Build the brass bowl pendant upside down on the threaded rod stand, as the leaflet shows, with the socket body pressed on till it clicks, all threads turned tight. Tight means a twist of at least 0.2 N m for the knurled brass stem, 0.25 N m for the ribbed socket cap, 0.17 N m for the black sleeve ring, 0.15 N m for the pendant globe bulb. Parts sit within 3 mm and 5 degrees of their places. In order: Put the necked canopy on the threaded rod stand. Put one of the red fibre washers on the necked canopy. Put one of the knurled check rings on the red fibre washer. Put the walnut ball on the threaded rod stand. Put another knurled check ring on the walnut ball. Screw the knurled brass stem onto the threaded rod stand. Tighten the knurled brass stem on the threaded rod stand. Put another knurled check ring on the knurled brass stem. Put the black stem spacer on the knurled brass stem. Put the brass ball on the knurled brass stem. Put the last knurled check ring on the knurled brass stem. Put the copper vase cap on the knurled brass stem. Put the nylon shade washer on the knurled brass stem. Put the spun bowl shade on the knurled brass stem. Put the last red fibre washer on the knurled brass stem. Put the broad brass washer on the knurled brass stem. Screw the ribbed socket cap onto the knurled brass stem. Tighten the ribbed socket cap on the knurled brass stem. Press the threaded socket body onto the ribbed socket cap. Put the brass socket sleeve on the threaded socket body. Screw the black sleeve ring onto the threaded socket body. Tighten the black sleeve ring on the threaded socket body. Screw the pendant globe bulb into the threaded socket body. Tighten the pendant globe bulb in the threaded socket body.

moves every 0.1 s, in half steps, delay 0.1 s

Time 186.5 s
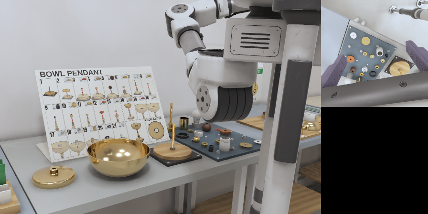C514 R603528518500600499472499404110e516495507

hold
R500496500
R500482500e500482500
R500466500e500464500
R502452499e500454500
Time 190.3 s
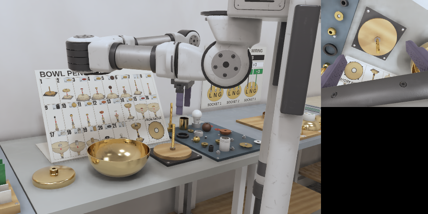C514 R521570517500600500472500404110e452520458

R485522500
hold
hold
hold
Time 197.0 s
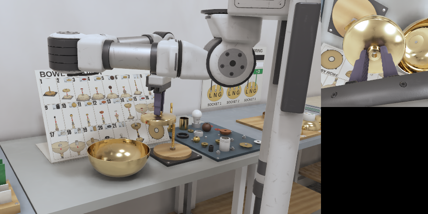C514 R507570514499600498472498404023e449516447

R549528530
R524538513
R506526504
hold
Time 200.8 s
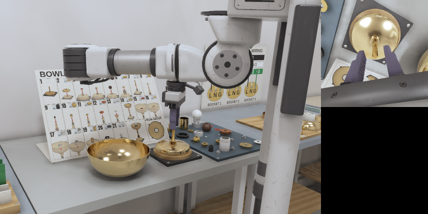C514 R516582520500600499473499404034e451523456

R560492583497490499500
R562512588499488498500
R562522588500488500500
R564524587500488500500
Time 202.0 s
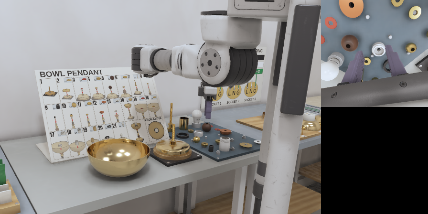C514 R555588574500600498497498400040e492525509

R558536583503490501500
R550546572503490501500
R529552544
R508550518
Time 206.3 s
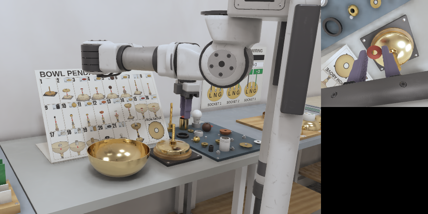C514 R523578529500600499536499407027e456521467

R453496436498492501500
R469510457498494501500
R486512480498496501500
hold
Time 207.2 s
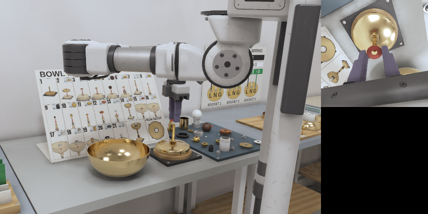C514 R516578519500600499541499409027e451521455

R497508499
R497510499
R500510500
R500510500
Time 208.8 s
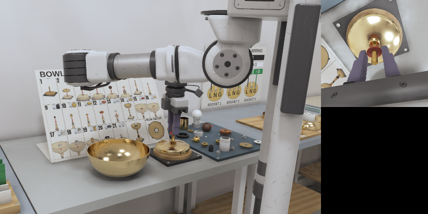C514 R515591519500600498541499409027e452527455

R500530500500500500500e502516499
R501514502e501504502
hold
R500500500
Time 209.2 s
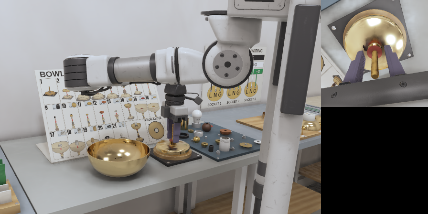C514 R515597519500600499540499409038e452531454

hold
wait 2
R500476500
R500450500
R499430498
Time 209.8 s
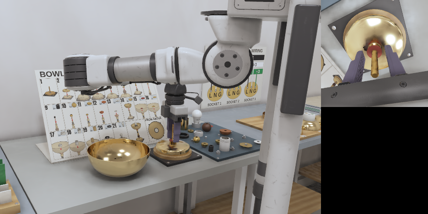C514 R515593519500600499541499409038e451528454

R503422501500496500500
R520444511500484500500
R540478521498472501500
R553508529498468501500
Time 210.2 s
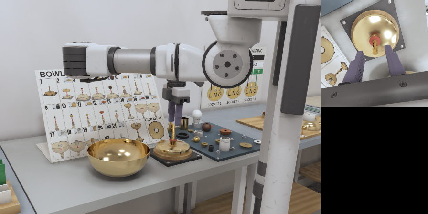C514 R518580520500600499548499412038e453522460

R556526531500466500500e527524564
R558534531502466499500
R558534531500468500500
R558534531500468500500
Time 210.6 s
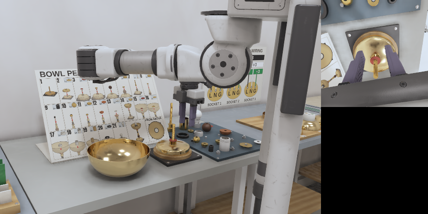C514 R529584526500600499566499425038e457526470

R558534531499466498500
R556536531502466499500
R552540527502468499500
R535542519500474500500
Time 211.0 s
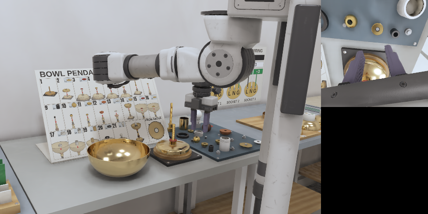C514 R542592533500600499583499444038e466531483

R518538511500482500500
R507524506
hold
hold
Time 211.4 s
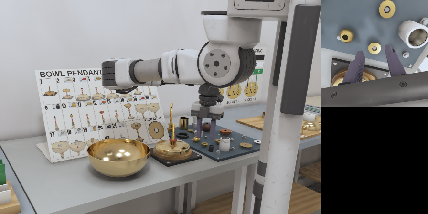C514 R547600536500600499590500456038e470535487

hold
R499512498
R500522496
R501526497
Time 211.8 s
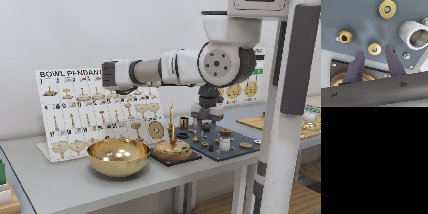C514 R547602535500600499590500456038e470536487

R500522500
hold
R500504500500498500500
R500500500500498500462
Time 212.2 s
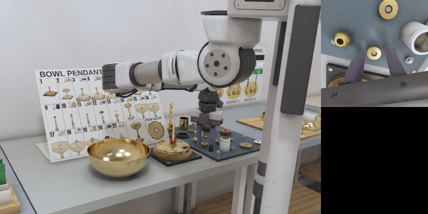C514 R547605535500600499590500456038e470538487

R500500500
R500500500
hold
hold
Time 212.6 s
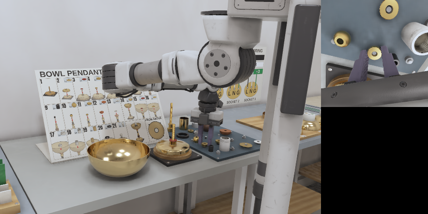C514 R547605535500600499590500457024e470538487

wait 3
R500482500
R495462498
R477446488
R457440478
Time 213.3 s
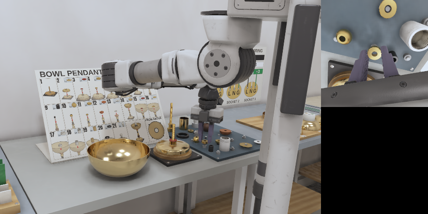C514 R546600535500600499590500457024e468534485

R439442468e458474447
R433446465
R430448462
R430450462
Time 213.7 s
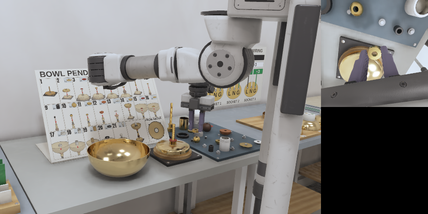C514 R533587528500600499590499457024e458528472

R433452465
R437456467
R451476474
R467496482500502500500
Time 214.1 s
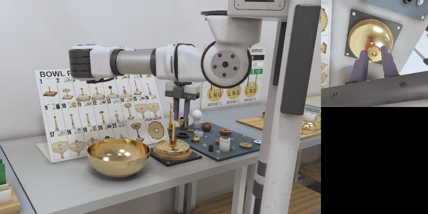C514 R520578521500600499590499457024e453524460

R483504492
R495502498
hold
hold
R500502500
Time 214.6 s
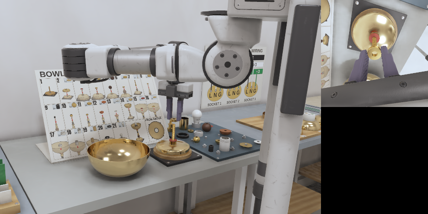C514 R516578519501600499590499456024e451523455

R501504502499500503500
R501506502
R500508500
R500510500
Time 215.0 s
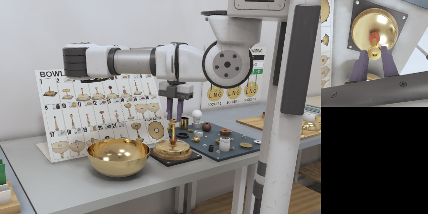C514 R516579519499600498590500456024e451523455

R500510500
R500508500
R500508500
R500510500
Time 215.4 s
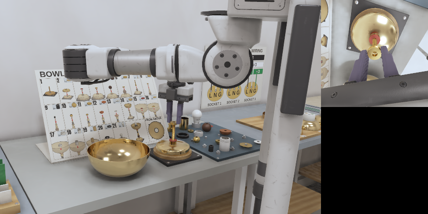C514 R516581519499600498590500456024e451524455

R500510500
R500506500
hold
hold
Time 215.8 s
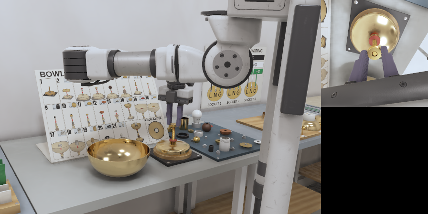C514 R516583519499600498590500456024e451525455

R500516500
R501534502
R501546502e500530496
R500546500502500499512
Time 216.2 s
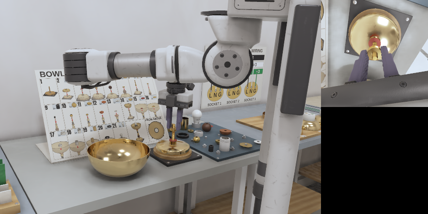C514 R516587519499600498590500456024e452527455

R500538500
R500528500
R500516500
hold
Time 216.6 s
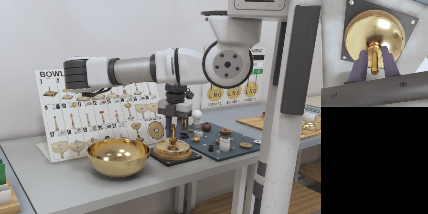C514 R516595519499600499590500456036e452532454

hold
hold
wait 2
R500474500
R500448500
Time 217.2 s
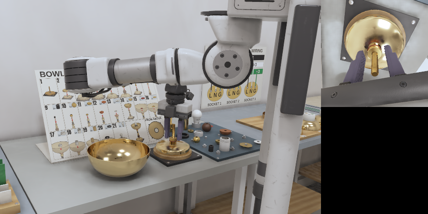C514 R516595519500600499590500456036e452532454

R503424503498498501500
R508418512498496501518
R523446540500492500500
R541484569499490498500
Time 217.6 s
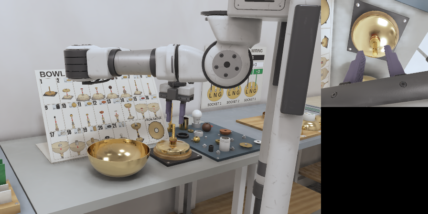C514 R518578523499600499591500459044e453523460

R550510585499488498500e541508594
R553518588500488500500e546516591
R553518586500488500500
R551518587500488500500
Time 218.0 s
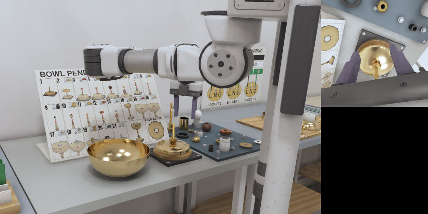C514 R528580539500600498594500466054e460525475

R551520587500488500500
R551520587502486499500
R551520587502486499500
R551520587500488500500
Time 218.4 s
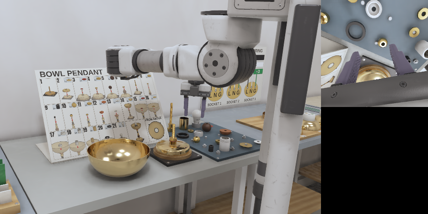C514 R539584558500600498597499475054e472526492

R553522586500488500500
R553522586503488501500
R549524583503488501500
R544526577500488500500
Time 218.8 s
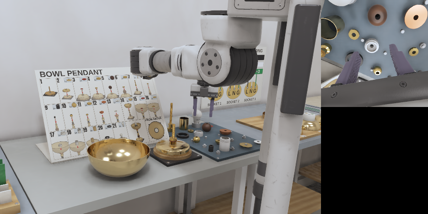C514 R550588577500600498599500484054e489527506

R529534553500492500500
R515538528503496501500
R505526511503498501500
hold
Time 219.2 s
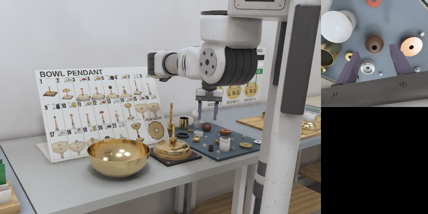C514 R556595586500600498599500490054e503529513

hold
hold
R500522500
R500544500
R500548500
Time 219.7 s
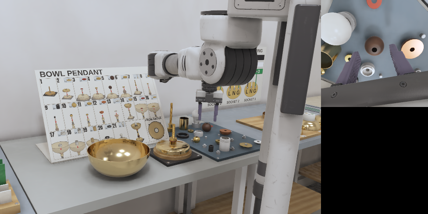C514 R556598586500600498599500490054e503532513

R500538500e505526497
R500522500
R500508500
hold
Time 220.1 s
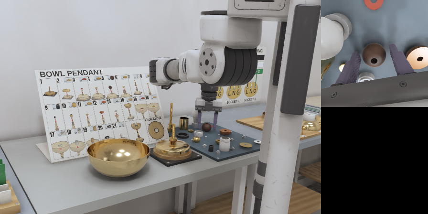C514 R556605586500600498599500489054e504535513

R499500498502500499460
R499500498502500499460
R498502501500498500460
hold
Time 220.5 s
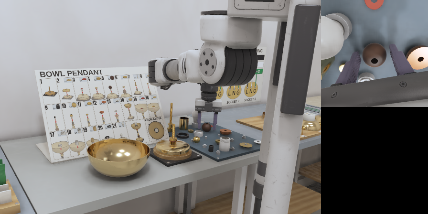C514 R556605586500600499599500490054e503535513

hold
hold
hold
R500500500500500500460
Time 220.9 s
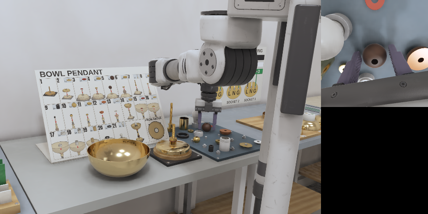C514 R556605586500600499600500490043e504535513

R500500500500500500490
R500500500500500500490
R500500500500500500490
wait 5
R500478500
R497454495
R482442471500496500500
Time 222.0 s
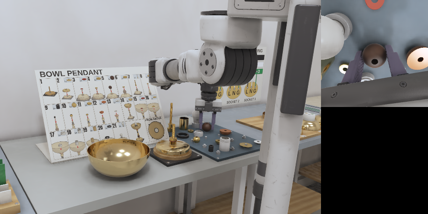C514 R556604586500600499600500490040e503535513

R469442446500490500500
R455450426500488500500
R451462417498488501500
R447468412497488499500
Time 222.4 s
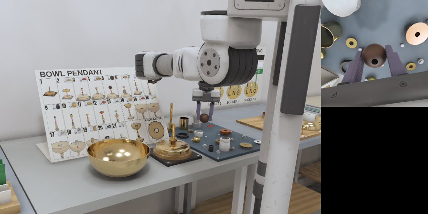C514 R550592576500600500600500496040e490529507

R447468412497488499500
R447468412498486501500
R448468411498488501500
R448468411500488500500e438494427
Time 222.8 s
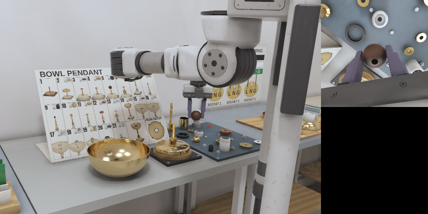C514 R538585557500600499600500505040e473527493

R447468412500488500500e443496423
R448468411498486501500
R448470411497486499500
R449474413497488499500
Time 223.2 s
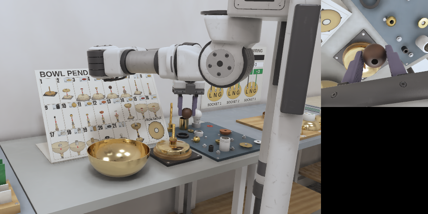C514 R527578538500600500599500515040e460525476

R451480417498490501500
R462498436498490501500
R475512459500492500500
R489512481
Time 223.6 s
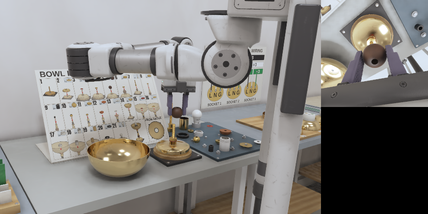C514 R517574521500600499597500523040e452523458

hold
R500502500
hold
hold
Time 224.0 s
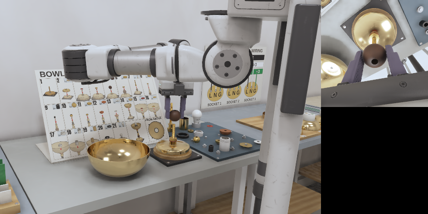C514 R516576519500600499597500524040e451524455

hold
hold
R499504503
R497508503
R499508503
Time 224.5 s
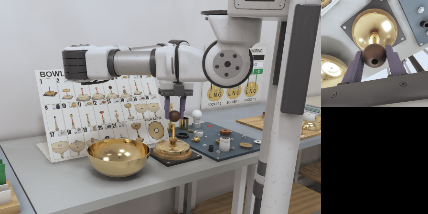C514 R516577519500600499597500524040e451524455

R500508500
R500510500
R500510500
R500510500
